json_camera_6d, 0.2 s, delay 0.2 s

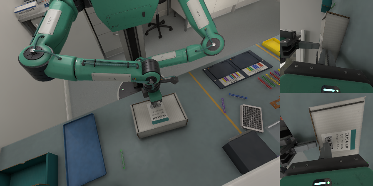R 69 43 692, 15 57 81, 24 77 -59, 0. L 63 20 749, 25 87 -43, 10 42 90, 8. Base. Camera 689, -14 -56 -81
{"right": {"position": [0.069, 0.043, 0.692], "rotation": [0.959, -0.282, 0.019, 0.239, 0.772, -0.589], "gripper": 0.000}, "left": {"position": [0.063, 0.020, 0.749], "rotation": [-0.962, 0.272, -0.015, 0.104, 0.419, 0.902], "gripper": 0.008}, "base": [0.000, 0.000, 0.000]}

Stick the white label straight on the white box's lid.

{"right": {"position": [0.014, 0.021, 0.660], "rotation": [0.960, -0.279, 0.011, 0.232, 0.777, -0.584], "gripper": 0.040}, "left": {"position": [0.079, -0.035, 0.739], "rotation": [-0.963, 0.271, -0.016, 0.102, 0.417, 0.903], "gripper": 0.043}, "base": [0.000, 0.000, 0.000]}
